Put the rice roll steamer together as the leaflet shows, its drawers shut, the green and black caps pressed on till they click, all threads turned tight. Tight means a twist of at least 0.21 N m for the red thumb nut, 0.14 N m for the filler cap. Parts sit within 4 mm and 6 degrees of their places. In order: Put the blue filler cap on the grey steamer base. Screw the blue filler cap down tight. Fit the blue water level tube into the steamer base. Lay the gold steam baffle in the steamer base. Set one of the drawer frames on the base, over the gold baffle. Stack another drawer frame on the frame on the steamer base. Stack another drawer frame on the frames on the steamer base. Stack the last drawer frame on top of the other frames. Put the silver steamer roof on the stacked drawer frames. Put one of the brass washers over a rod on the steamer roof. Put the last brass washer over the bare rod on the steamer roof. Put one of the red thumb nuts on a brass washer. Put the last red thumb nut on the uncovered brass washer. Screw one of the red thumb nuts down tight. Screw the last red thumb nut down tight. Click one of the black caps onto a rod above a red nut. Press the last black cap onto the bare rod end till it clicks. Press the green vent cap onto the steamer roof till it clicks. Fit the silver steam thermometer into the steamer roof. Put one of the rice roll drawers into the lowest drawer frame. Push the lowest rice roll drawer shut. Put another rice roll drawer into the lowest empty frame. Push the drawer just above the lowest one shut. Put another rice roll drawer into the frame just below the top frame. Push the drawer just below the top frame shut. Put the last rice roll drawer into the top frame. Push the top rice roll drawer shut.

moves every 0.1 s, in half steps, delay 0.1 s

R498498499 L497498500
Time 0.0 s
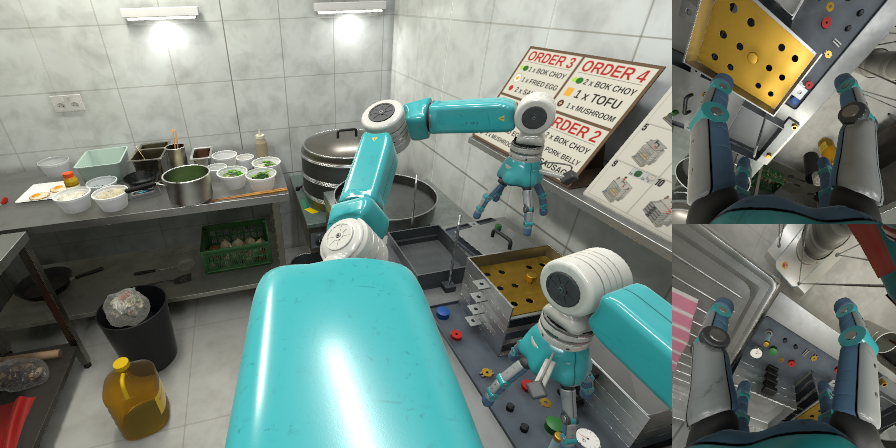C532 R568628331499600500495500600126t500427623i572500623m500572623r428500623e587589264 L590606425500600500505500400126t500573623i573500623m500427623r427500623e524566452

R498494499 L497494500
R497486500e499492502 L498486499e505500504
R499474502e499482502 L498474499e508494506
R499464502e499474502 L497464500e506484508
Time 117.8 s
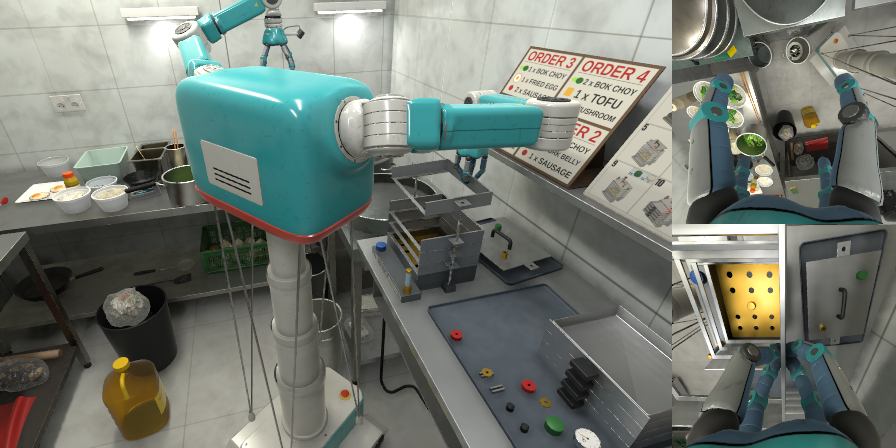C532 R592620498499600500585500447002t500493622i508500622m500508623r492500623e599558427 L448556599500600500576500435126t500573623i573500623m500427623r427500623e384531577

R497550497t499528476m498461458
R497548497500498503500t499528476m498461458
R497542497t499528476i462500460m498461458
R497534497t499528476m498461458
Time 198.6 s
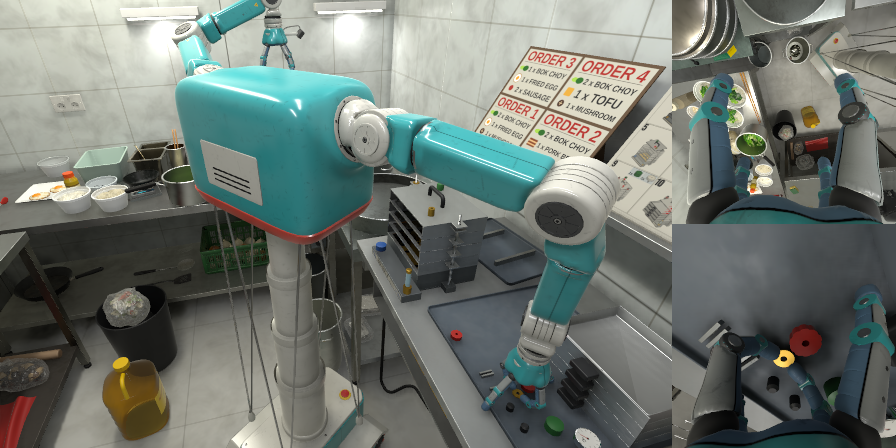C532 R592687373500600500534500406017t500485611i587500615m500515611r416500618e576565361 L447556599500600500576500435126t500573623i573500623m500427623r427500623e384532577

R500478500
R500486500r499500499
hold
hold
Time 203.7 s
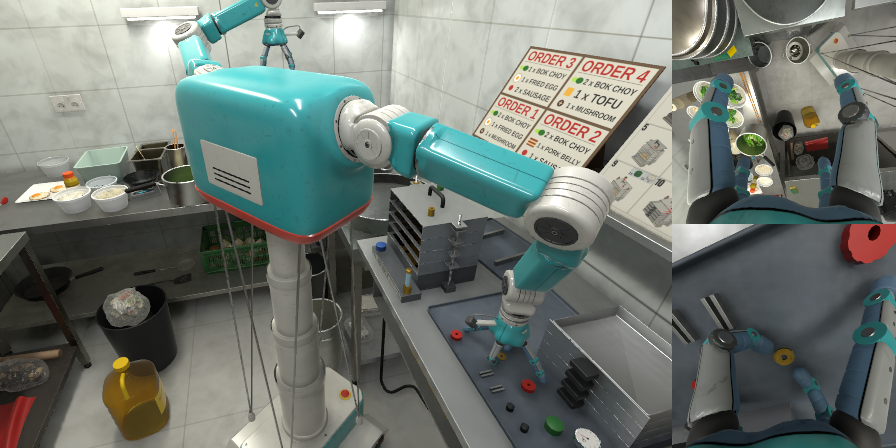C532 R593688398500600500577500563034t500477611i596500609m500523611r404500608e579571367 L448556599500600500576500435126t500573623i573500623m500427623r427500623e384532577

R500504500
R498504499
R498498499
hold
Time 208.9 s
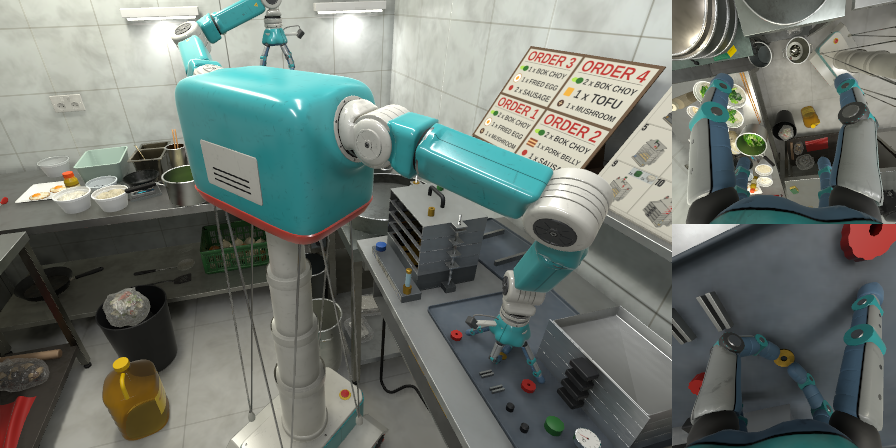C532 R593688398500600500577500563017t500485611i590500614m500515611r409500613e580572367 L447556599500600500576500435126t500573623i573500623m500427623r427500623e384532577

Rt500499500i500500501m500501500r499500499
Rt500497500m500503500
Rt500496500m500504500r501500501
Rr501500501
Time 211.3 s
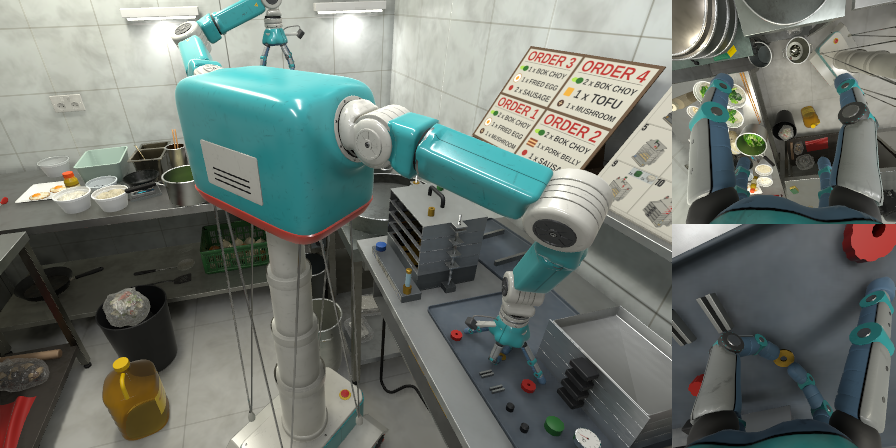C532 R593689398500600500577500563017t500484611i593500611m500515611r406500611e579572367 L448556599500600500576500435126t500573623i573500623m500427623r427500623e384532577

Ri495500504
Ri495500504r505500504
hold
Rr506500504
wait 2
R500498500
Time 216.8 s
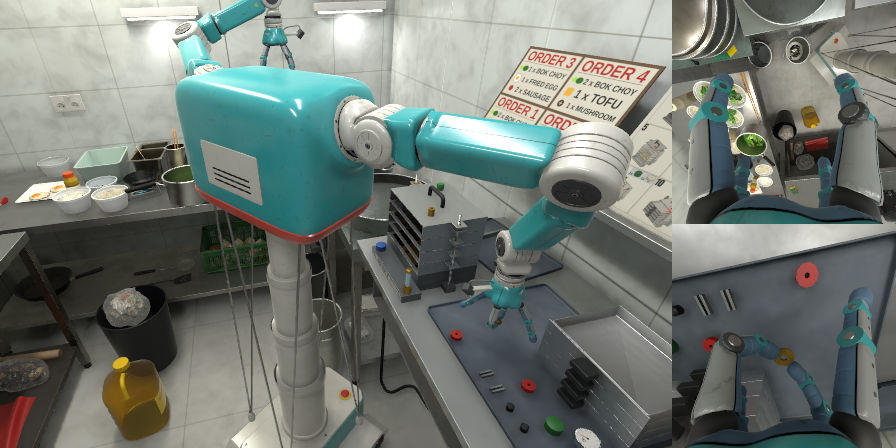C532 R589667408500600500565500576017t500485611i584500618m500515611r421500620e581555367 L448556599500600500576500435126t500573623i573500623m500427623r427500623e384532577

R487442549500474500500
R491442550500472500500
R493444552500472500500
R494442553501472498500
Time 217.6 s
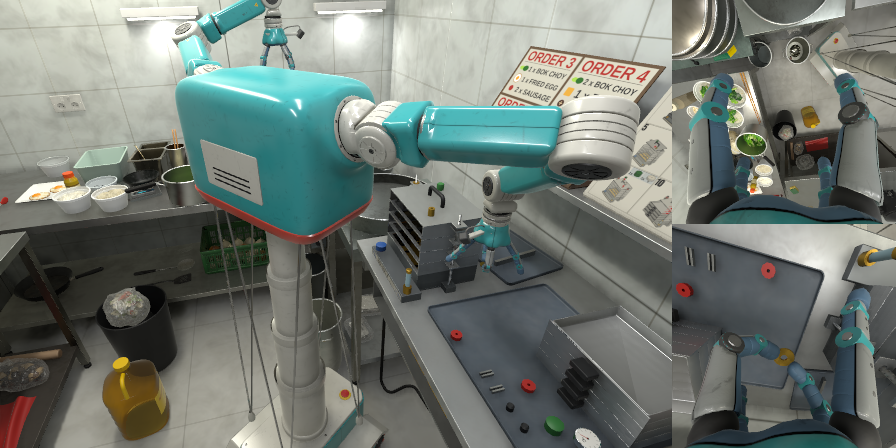C532 R585641432500600500526500597017t500485611i584500618m500515611r421500620e584547372 L448556599500600500576500435126t500573623i573500623m500427623r427500623e384532577

R496444551500470500500
R493444552500472500500
R493446554500472500500
R491448558501470498500
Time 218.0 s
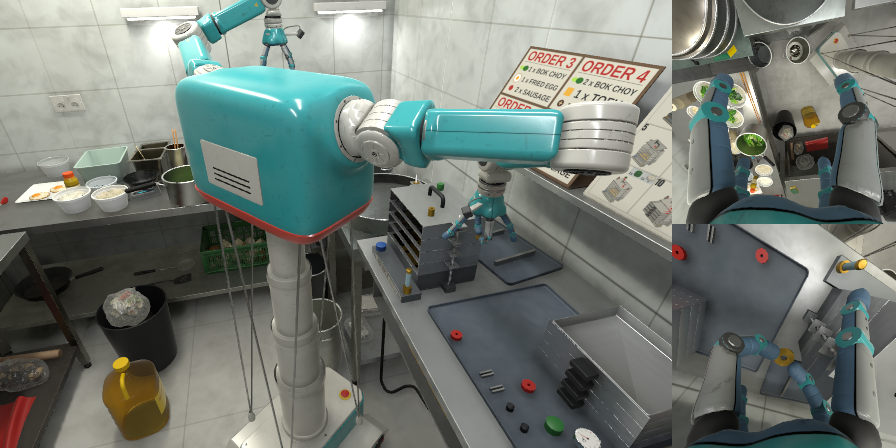C532 R583630442500600500506500600017t500485611i584500618m500515611r421500620e586548375 L448556599500600500576500435126t500573623i573500623m500427623r427500623e384532577

R488452558501470498500
R484456560500468500500
R482468558500470500500
R482482553500474500500
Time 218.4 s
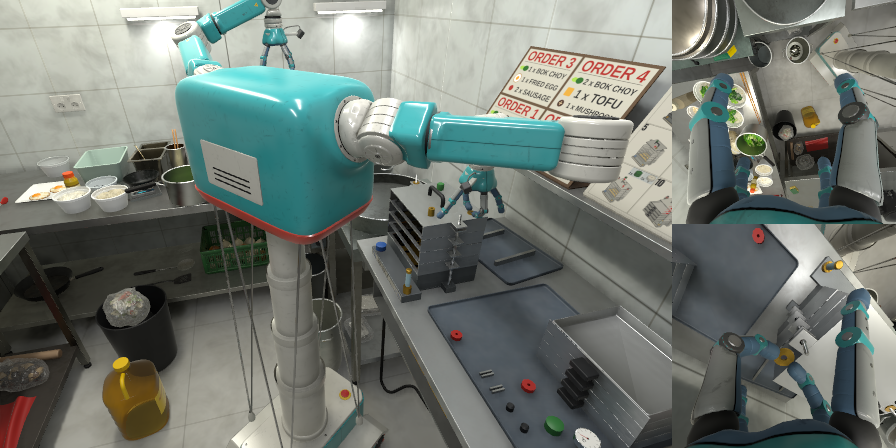C532 R580621455500600500482500598017t500485611i584500618m500515611r421500620e591554383 L448556599500600500576500435126t500573623i573500623m500427623r427500623e384532577

R485502537500482500500
R489516522500490500500
R495512509
hold
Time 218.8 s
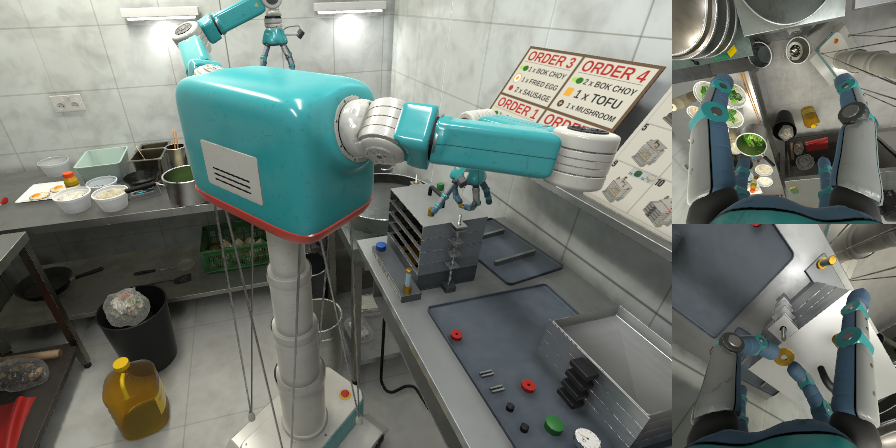C532 R578622462499600500471500596017t500485611i584500618m500515611r421500620e594562392 L448556599500600500576500435126t500573623i573500623m500427623r427500623e384532577

R498498499
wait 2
R498500496
R498504493
R496504492
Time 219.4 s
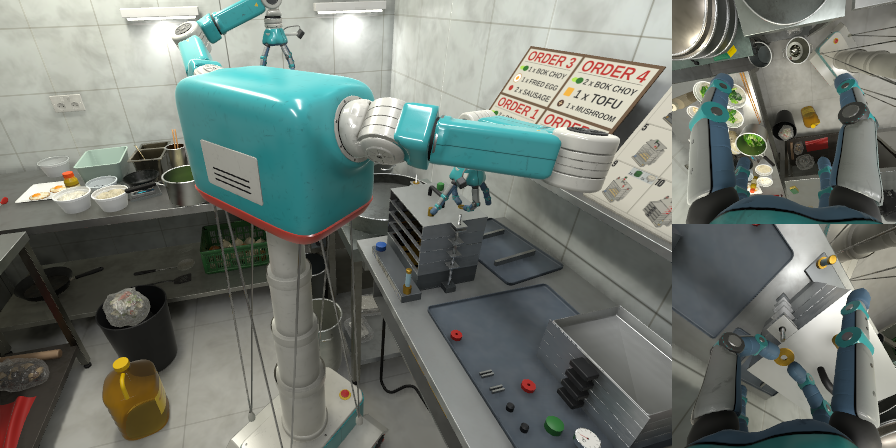C532 R578622462500600500471500596017t500485611i584500618m500515611r421500620e594562392 L448556599500600500576500435126t500573623i573500623m500427623r427500623e384532577

R496504492
R496504492
R495504490
R495504493
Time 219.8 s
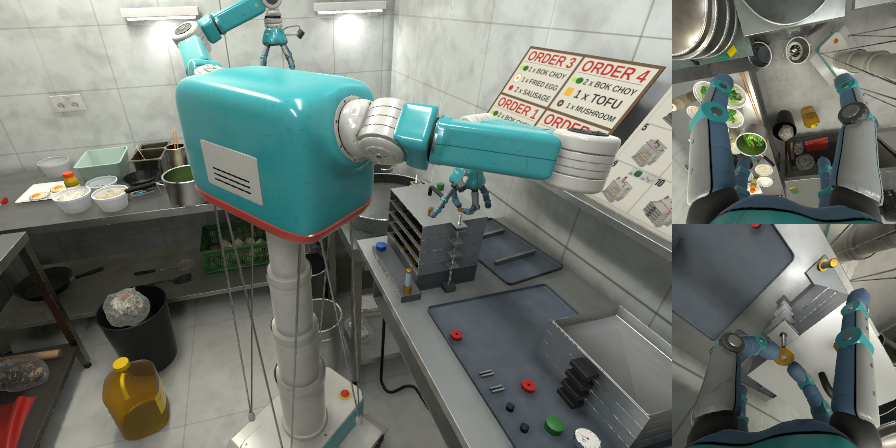C532 R577624460500600500471500596017t500485611i584500618m500515611r421500620e594562391 L448556599500600500576500435126t500573623i573500623m500427623r427500623e384532577

R497504495
R498504499
R498506499
R498508499
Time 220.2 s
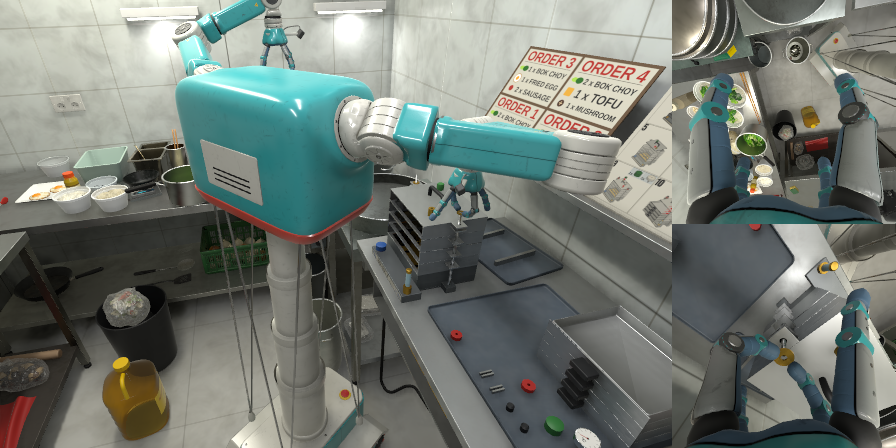C532 R577625460500600500471500596017t500485611i584500618m500515611r421500620e594563390 L448556599500600500576500435126t500573623i573500623m500427623r427500623e384532577

R498508499
R498508499
R498510499
R498508499
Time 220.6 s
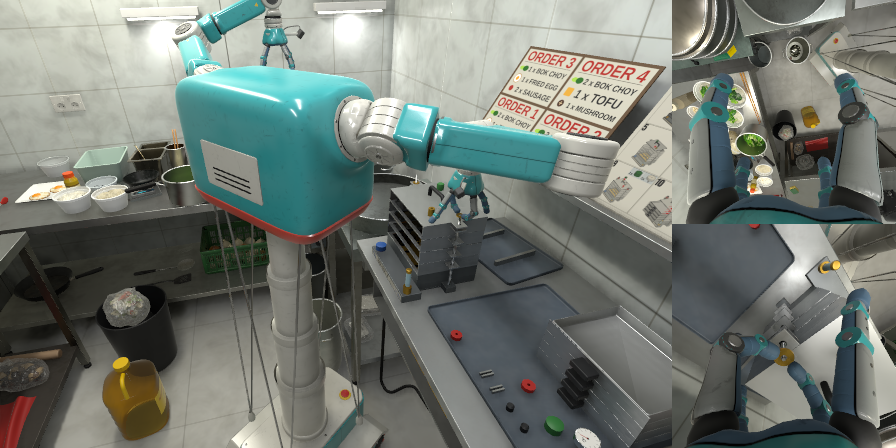C532 R577627460500600500471500596017t500485611i584500618m500515611r421500620e594564390 L448556599500600500576500435126t500573623i573500623m500427623r427500623e384532577

R498508499
R498508499
R500508497
R500508497t500505497i503500498m500494498
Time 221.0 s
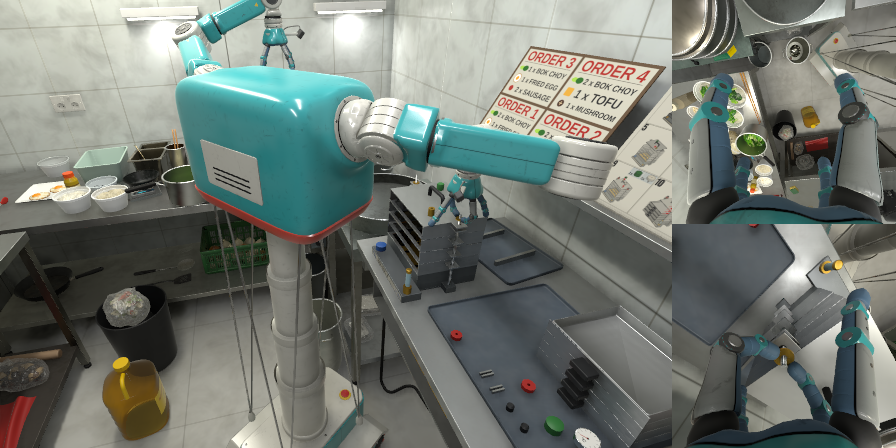C532 R577630460500600500471500596017t500485611i584500618m500515611r421500620e594565390 L448556599500600500576500435126t500573623i573500623m500427623r427500623e384532577

R498508499
R498508499
R498508499
Rm500493495
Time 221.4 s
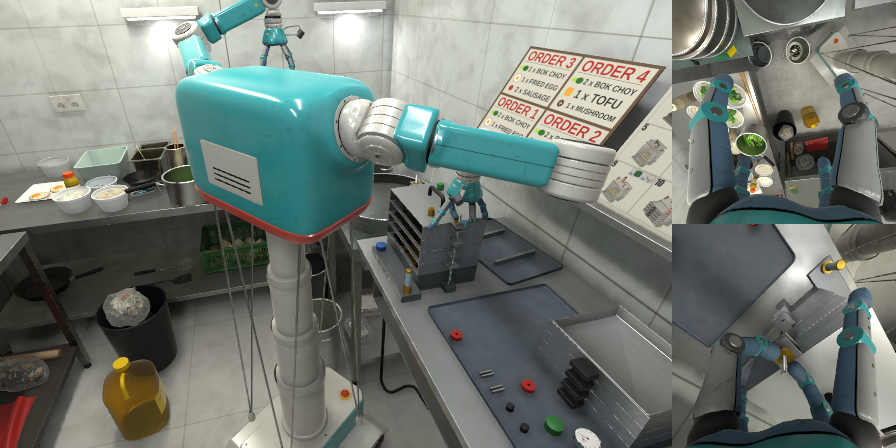C532 R577632459500600500471500596017t500485611i585500618m500515613r421500620e593567390 L448556599500600500576500435126t500573623i573500623m500427623r427500623e384532577

hold
hold
hold
hold
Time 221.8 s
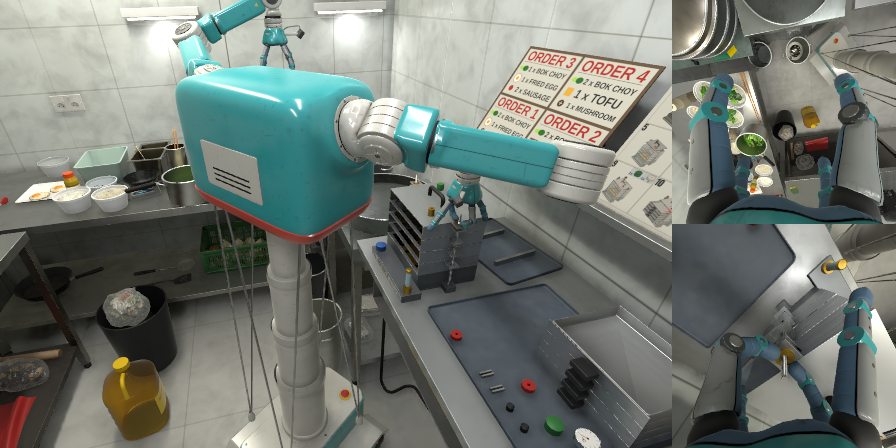C532 R577633459500600500471500596017t500485611i585500618m500515612r421500620e593567390 L448556599500600500576500435126t500573623i573500623m500427623r427500623e384532577

R498496499
hold
hold
hold
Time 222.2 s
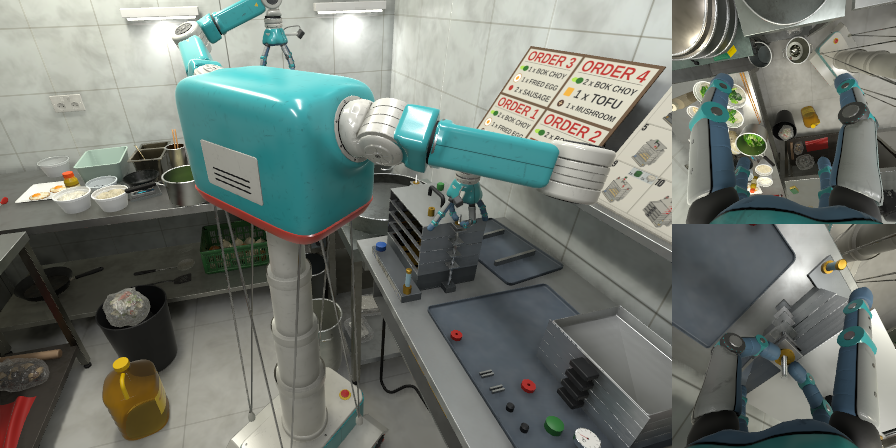C532 R577633459500600500471500596017t500485611i585500618m500515612r421500620e593567390 L448556599500600500576500435126t500573623i573500623m500427623r427500623e384532577

Rt500502499i501500499m500496498
Rt500499500i501500500m500499500
Rt500498500m500502500
Rt500497500i501500499m500503500
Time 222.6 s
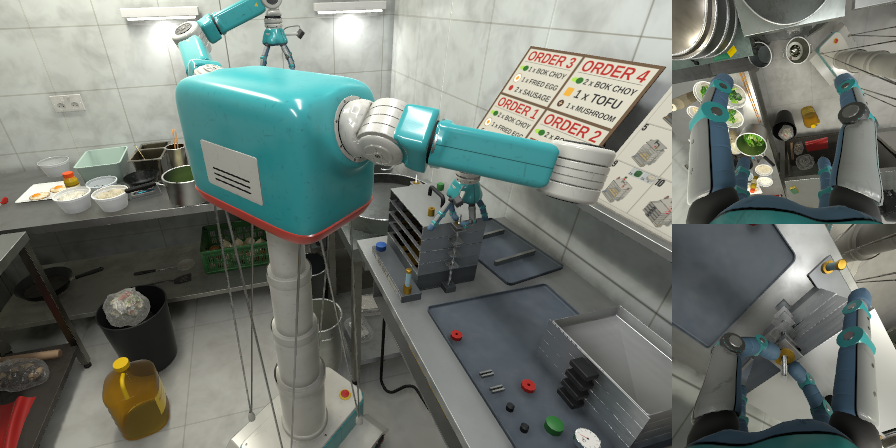C532 R577633459500600500471500596017t500485611i584500618m500515613r421500620e593567390 L448556599500600500576500435126t500573623i573500623m500427623r427500623e384532577

R498496499t500494500i503500498m500507500r496500498
Rt500494500i507500495m500507499r490500494
Ri509500493r489500493
Ri506500495r490500493
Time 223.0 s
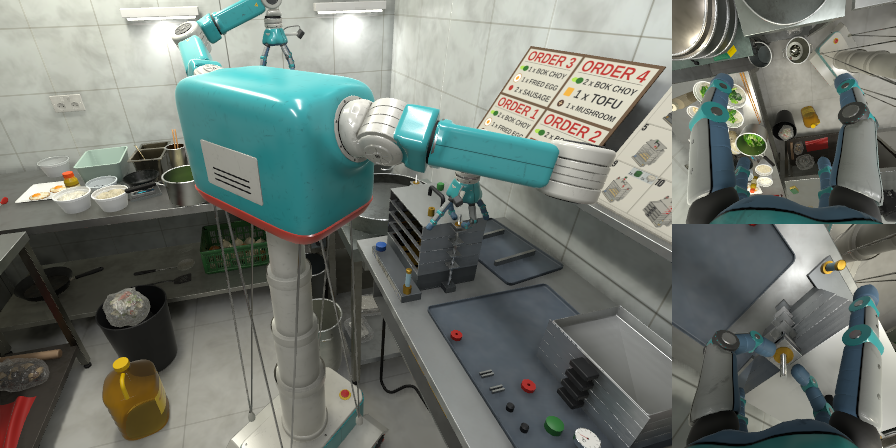C532 R577632459500600500471500596029t500479611i589500615m500521612r415500617e593567390 L448556599500600500576500435126t500573623i573500623m500427623r427500623e384532577

Rt500499500i505500495r491500493
Ri504500497
hold
Rr498500498
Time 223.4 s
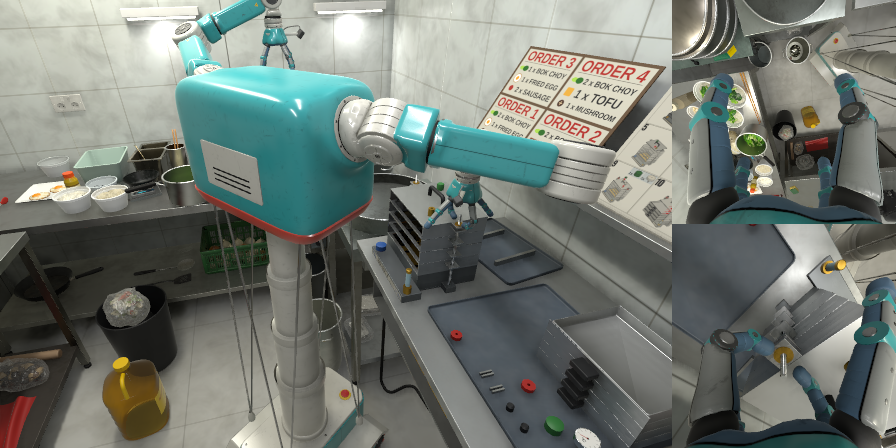C532 R577632459500600500471500596033t500477611i596500609m500523611r405500610e593567390 L448556599500600500576500435126t500573623i573500623m500427623r427500623e384532577

R498490499
R498476499m500499500
R498464499
R498458499
R500466500
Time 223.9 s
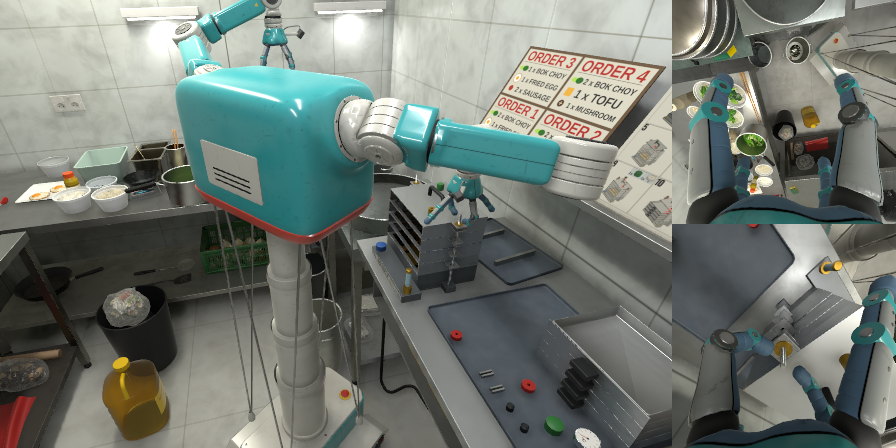C532 R576628459500600500471500596032t500477611i596500609m500523611r404500609e594564390 L448556599500600500576500435126t500573623i573500623m500427623r427500623e384532577

R501482498
hold
R498498499
hold
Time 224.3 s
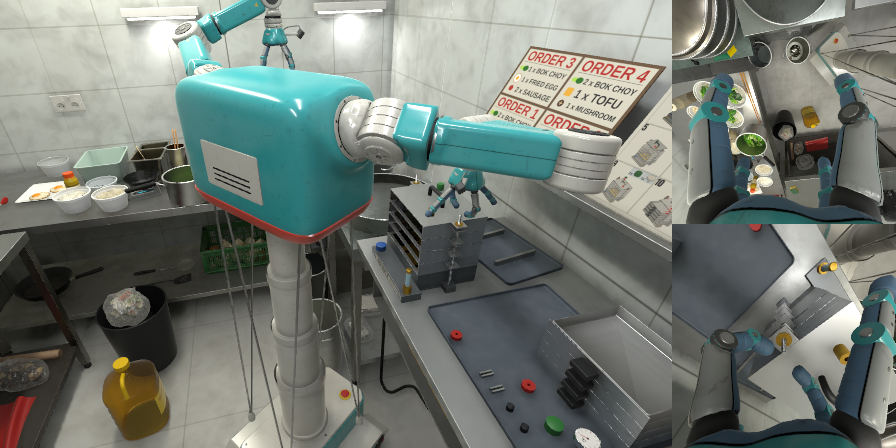C532 R577624459500600500471500596032t500477611i596500609m500522611r404500609e594562390 L448556599500600500576500435126t500573623i573500623m500427623r427500623e384532577

Rt500498502i499500501m500502502r501500501
Rt500488509i494500505m500513509r506500505
Rt500471513i486500510m500531513r514500510
Rt500460510i480500512m500541510r520500512
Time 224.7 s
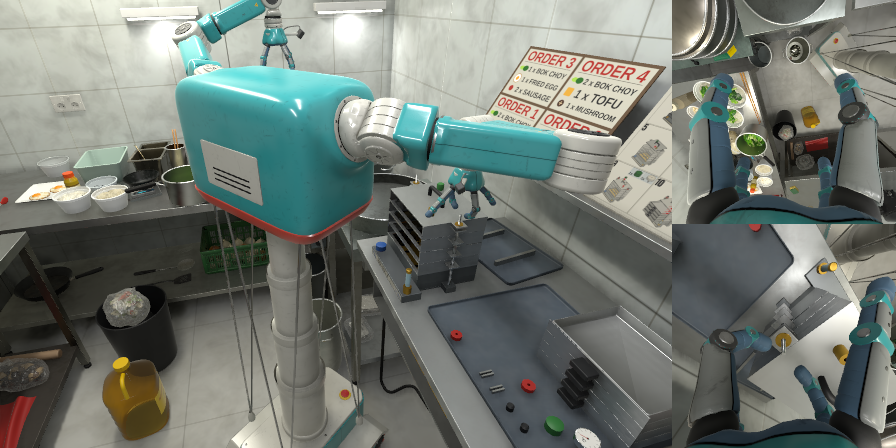C532 R576624459500600500471500596045t500470617i593500611m500529617r407500611e594562390 L448556599500600500576500435126t500573623i573500623m500427623r427500623e384532577

Rt500465504i482500510m500537503r518500510
Rt500477498m500524498
Rt500489498
hold
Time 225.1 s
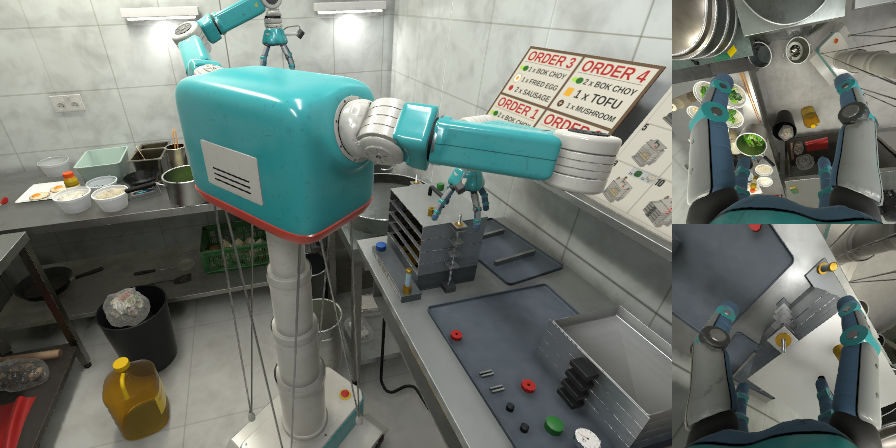C532 R576624459500600500471500596126t500430624i574500623m500570624r426500622e594562390 L448556599500600500576500435126t500573623i573500623m500427623r427500623e384532577

hold
R506480487500508500500t500510500i491500500m500491500r510500500
R513466472503516500500t500512500i488500500m500488500r513500500
R516470456503522500500t500511500i489500500m500488500r512500500
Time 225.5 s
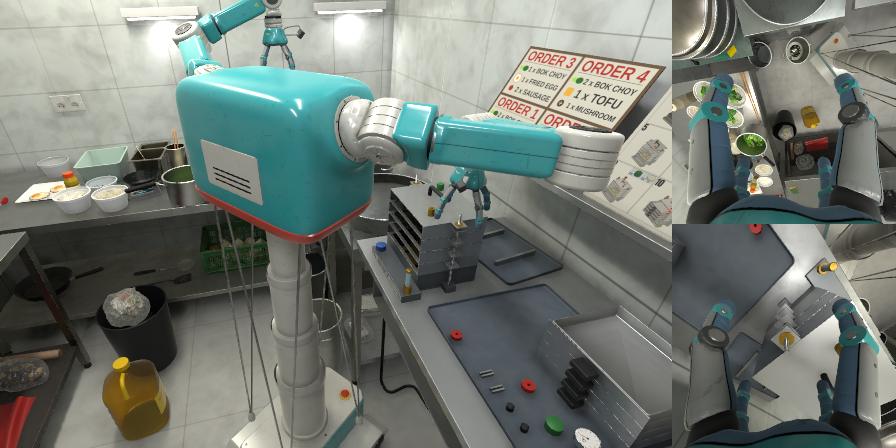C532 R578622458500600500475500597121t500433624i568500624m500567624r432500623e593560389 L448556599500600500576500435126t500573623i573500623m500427623r427500623e384532577

R517482446502524501500t500508500i490500500m500489500r511500500
R517500443502526501500t500506500i489500500m500489500r512500500
R511520444502526501500t500505500i489500500m500489500r512500500
R500544438500528500500t500505500i490500500m500489500r512500500
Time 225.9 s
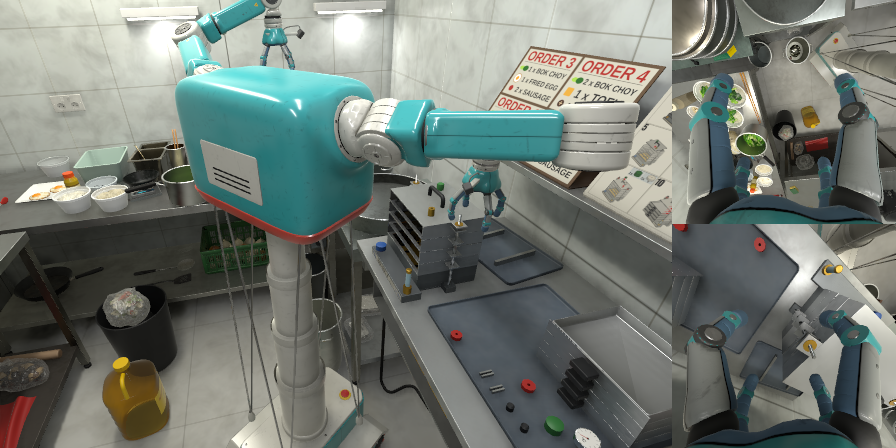C532 R581620447500600502494498600096t500444624i554500624m500553623r447500623e587548378 L448556599500600500576500435126t500573623i573500623m500427623r427500623e384532577

R491564437500530500500t500506500i489500500m500489500r512500500
R481584436499532502500t500508500i489500500m500488500r512500500
R474596438499532502500t500508500i489500500m500488500r512500500
R469600440499532502500t500509500i488500500m500488500r512500500
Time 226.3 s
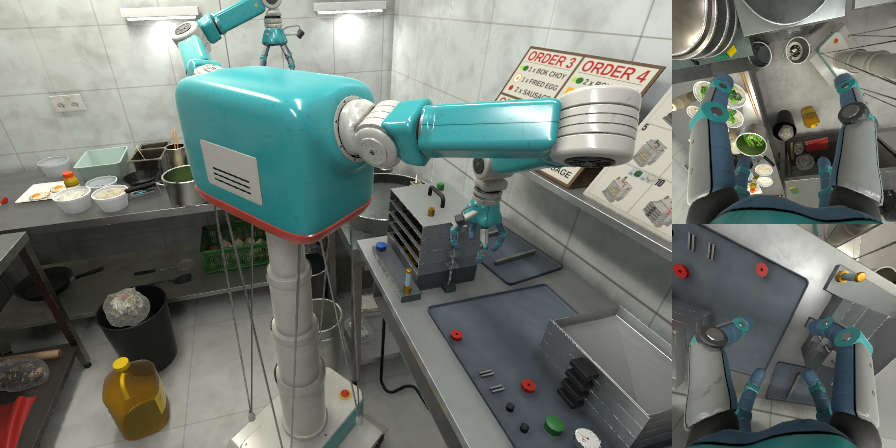C532 R579636433500600501517499599076t500452624i542500624m500540623r461500623e583543372 L447556599500600500576500435126t500573623i573500623m500427623r427500623e384532577

R471598441497532500500t500508500i487500500m500487500r512500500
R473598443497532500500t500511500i487500500m500489500r507500500
R473594448500530500500t500512500i494500500m500494500r505500500
R477586457500524500500t500513500i495500500m500496500r504500500e492560491
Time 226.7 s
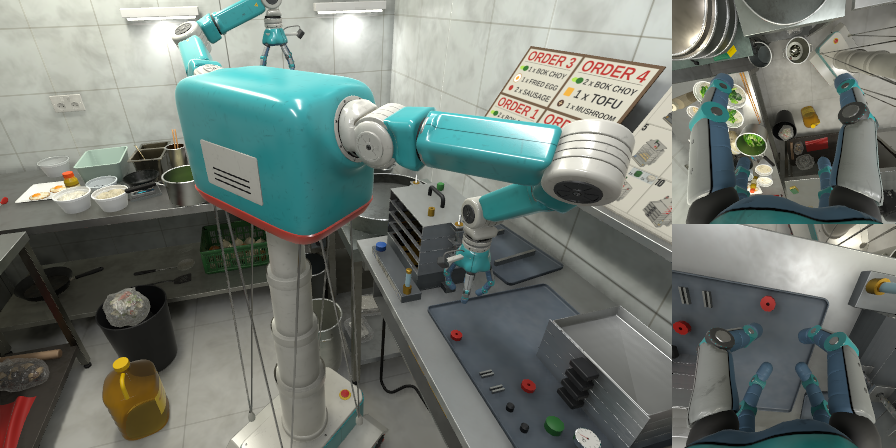C532 R573658421499600500540500592051t500463624i528500624m500527624r472500623e582554368 L448556599500600500576500435126t500573623i573500623m500427623r427500623e384532577

R480576465498520499500t500503499i495500499m500495499r505500499
R488562480498512499500t500505498i489500497m500490497r510500497
R493548489500506500500t500503499i497500499m500498499r501500499
R497528495t500507499i495500498m500496498r504500499
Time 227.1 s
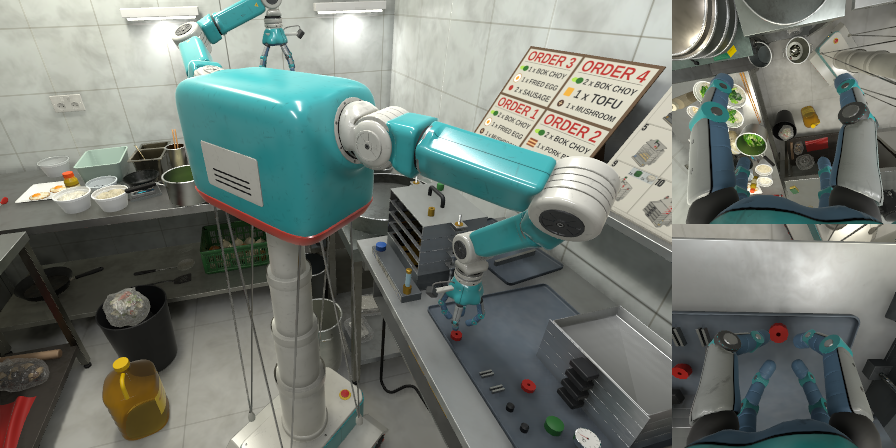C532 R570674414500600500551500586035t500472623i521500622m500520622r479500622e580567366 L448556599500600500576500435126t500573623i573500623m500427623r427500623e385532577

Rt500501501i504500501m500505501r496500502
Rt500501500i501500500m500501500r501500500
Ri504500501m500504501r497500501
Rt500501500i503500501m500503501
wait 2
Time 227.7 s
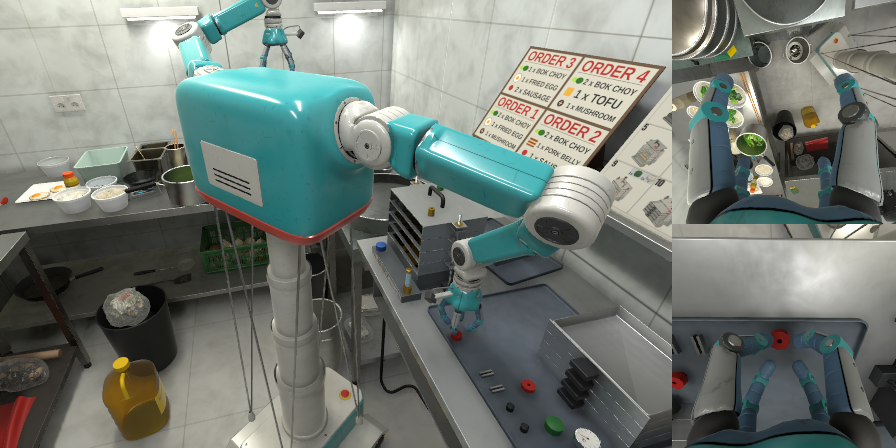C532 R570677414500600500552500585035t500476623i524500623m500524623r477500623e579570366 L448556599500600500576500435126t500573623i573500623m500427623r427500623e385532577

R503498500
hold
hold
hold
R497508495
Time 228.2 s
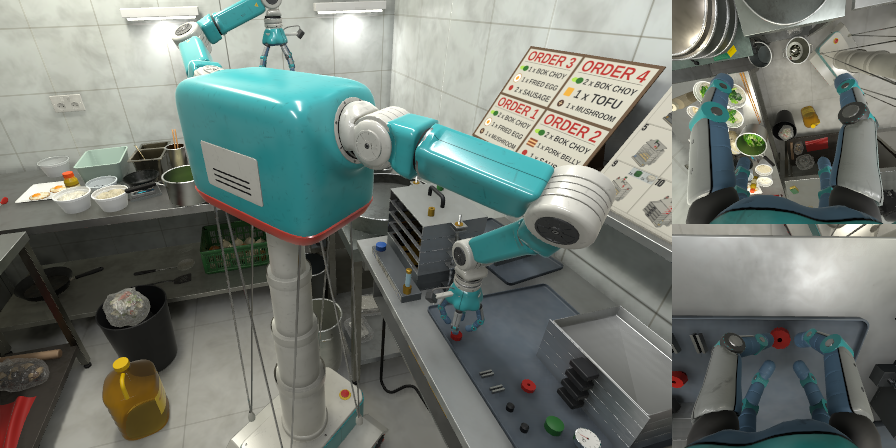C532 R570677414500600500552500585035t500476623i524500623m500524623r476500623e579570366 L448556599500600500576500435126t500573623i573500623m500427623r427500623e384532577

R496518492
R496524492
R498524496
R498520499
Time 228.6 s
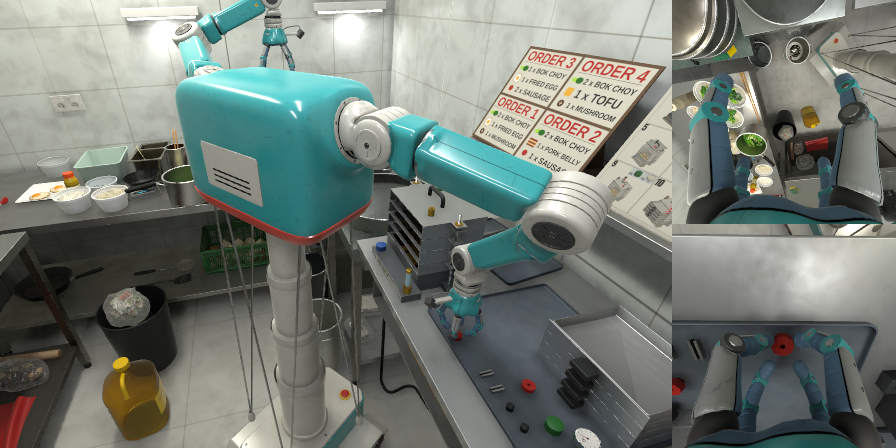C532 R570681413500600500552500585035t500476623i524500623m500524623r476500623e579573366 L448556599500600500576500435126t500573623i573500623m500427623r427500623e384532577

R500514497
R498508499
hold
hold
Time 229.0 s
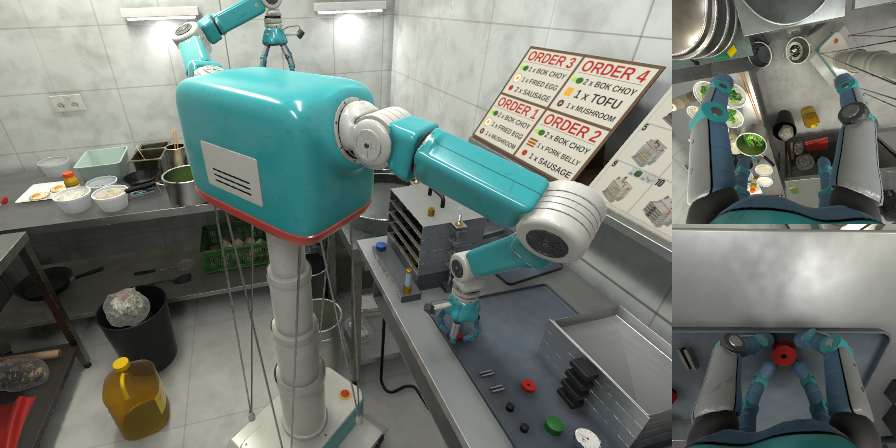C532 R570684413500600500552500585035t500476623i524500623m500524623r476500623e578576366 L448556599500600500576500435126t500573623i573500623m500427623r427500623e384532577

hold
Rt500504500i495500500m500495500r504500500
hold
Rt500504500i495500500r505500500
Rt500504500i495500500m500495500r505500500
Rt500504500i495500500m500495500r505500500
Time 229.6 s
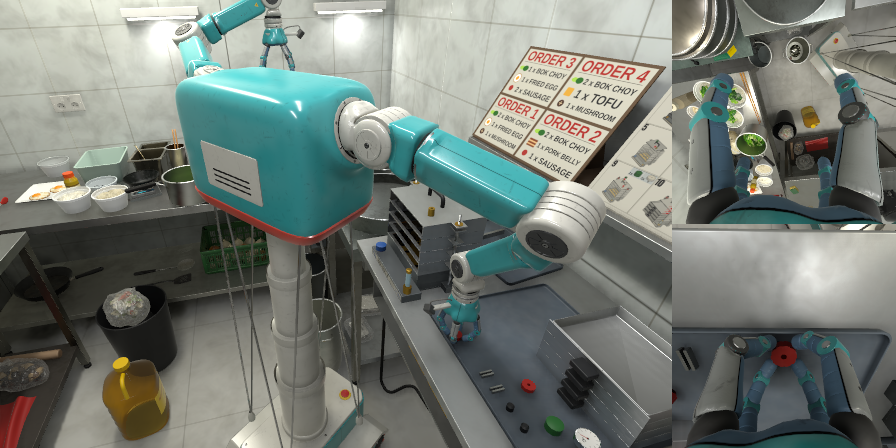C532 R570684413500600500552500585027t500480623i520500623m500520623r480500623e578576366 L448556599500600500576500435126t500573623i573500623m500427623r427500623e385532577

Rt500499500i498500499m500499499r501500499
Rt500503498i493500497m500494497r507500497
Rt500507496i488500494m500489494r512500494
Rt500508496i488500494m500489495
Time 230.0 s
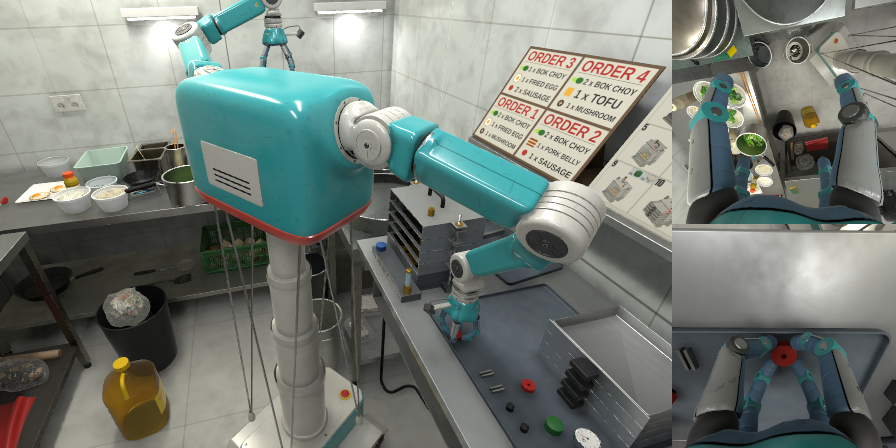C532 R570684413500600500552500585025t500481623i518500623m500519623r481500623e578576366 L448556599500600500576500435126t500573623i573500623m500427623r427500623e385532577

Rt500506498i490500496m500492497r509500496
Rt500505498i491500496m500492497
Rr509500496
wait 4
R500472500t500508496i486500493m500487494r514500493
